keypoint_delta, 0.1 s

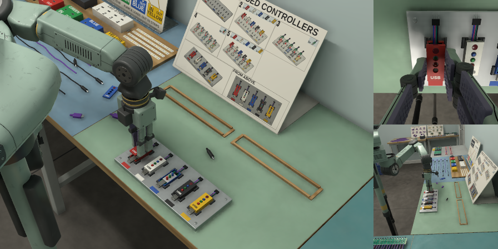R -120 951 920, 0 100 0, 69 0 -72, 23. Base. Camera 1006, 0 69 72, 100 0 0

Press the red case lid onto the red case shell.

R500508500507500493493500507 B500500500
